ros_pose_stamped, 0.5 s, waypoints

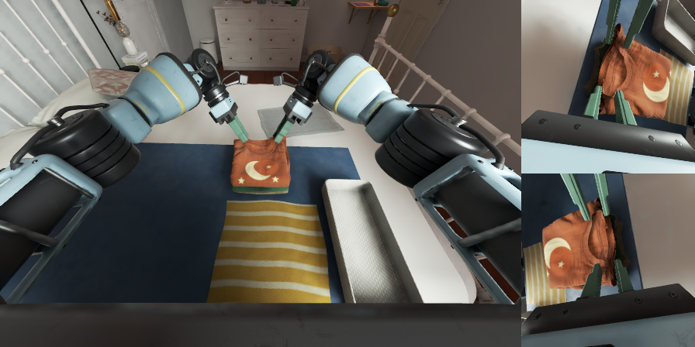R 645 -54 875, -28 50 -82, 95 1 -31, 24. L 643 53 878, -27 -51 -82, -95 -1 32, 24. Base. Head 0 52. Camera 212 0 1231, 62 0 -78, 0 -100 0
right_pose: {position: {x: 0.6447, y: -0.0538, z: 0.8746}, orientation: {x: -0.699, y: -0.650, z: -0.070, w: 0.290}}
right_gripper: {position: 0.0239}
left_pose: {position: {x: 0.6435, y: 0.0528, z: 0.8778}, orientation: {x: 0.709, y: -0.639, z: 0.073, w: 0.290}}
left_gripper: {position: 0.0243}
base: {forward: 0.0000, left: 0.0000, turn_left: 0.000}
head: {pan: 0.001, tilt: 0.899}

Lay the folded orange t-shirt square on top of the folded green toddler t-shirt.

right_pose: {position: {x: 0.6612, y: -0.0562, z: 0.8835}, orientation: {x: -0.694, y: -0.667, z: -0.119, w: 0.243}}
left_pose: {position: {x: 0.6607, y: 0.0555, z: 0.8859}, orientation: {x: 0.698, y: -0.662, z: 0.122, w: 0.245}}
base: {forward: -0.0001, left: 0.0000, turn_left: 0.000}
